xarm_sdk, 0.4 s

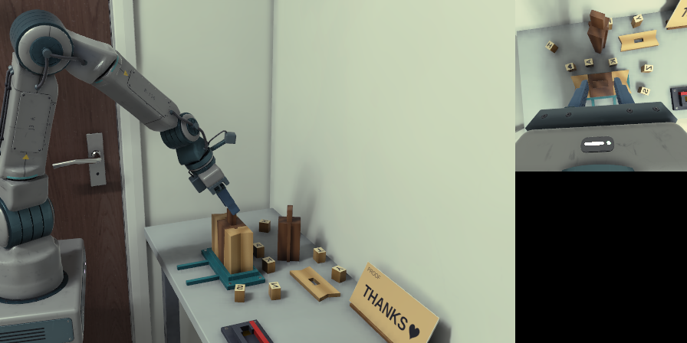R 519 55 172, 51 6 -86, 12 -99 0, 48. Camera 257 -1215 703, 24 91 -33, 97 -25 1
arm.set_servo_cartesian([518.8, 54.7, 171.8, 179.7, -31.1, 6.9])
arm.set_gripper_position(368)

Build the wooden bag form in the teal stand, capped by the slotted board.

arm.set_servo_cartesian([521.5, 33.6, 222.2, 180.0, -34.7, -8.0])
arm.set_gripper_position(414)
